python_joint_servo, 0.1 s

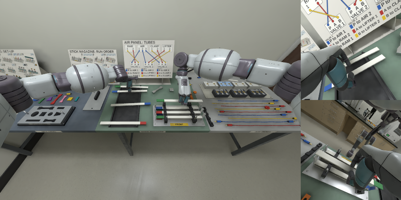R joints 108 40 -98 89 116 -103 -128, 638 -204 937, -1 1 -100, -100 4 1, 5, tips 24 40 134, 27 74 135, 9 56 79. L joints 101 41 -95 92 46 -58 68, 844 167 868, 0 -1 -100, -100 -4 0, 15, tips 24 -33 133, 26 -83 135, 9 -54 93. Torso joints 476. Base. Head 0 48. Camera 197 0 1436, 67 0 -74, 0 -100 0
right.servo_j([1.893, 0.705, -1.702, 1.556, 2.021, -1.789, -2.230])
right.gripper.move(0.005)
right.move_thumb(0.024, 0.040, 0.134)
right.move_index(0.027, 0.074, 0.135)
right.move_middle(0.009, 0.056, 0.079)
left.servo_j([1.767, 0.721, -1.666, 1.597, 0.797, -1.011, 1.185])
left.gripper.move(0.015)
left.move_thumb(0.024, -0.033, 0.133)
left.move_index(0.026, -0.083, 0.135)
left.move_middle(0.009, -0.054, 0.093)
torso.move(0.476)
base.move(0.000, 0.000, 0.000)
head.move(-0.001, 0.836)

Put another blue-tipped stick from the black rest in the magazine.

right.servo_j([1.873, 0.701, -1.709, 1.550, 2.005, -1.775, -2.242])
right.gripper.move(0.000)
right.move_thumb(0.025, 0.047, 0.131)
right.move_index(0.028, 0.067, 0.132)
right.move_middle(0.009, 0.056, 0.080)
left.servo_j([1.742, 0.711, -1.682, 1.578, 0.768, -0.985, 1.206])
left.move_index(0.025, -0.083, 0.135)
left.move_middle(0.009, -0.054, 0.092)
torso.move(0.477)
head.move(0.000, 0.835)
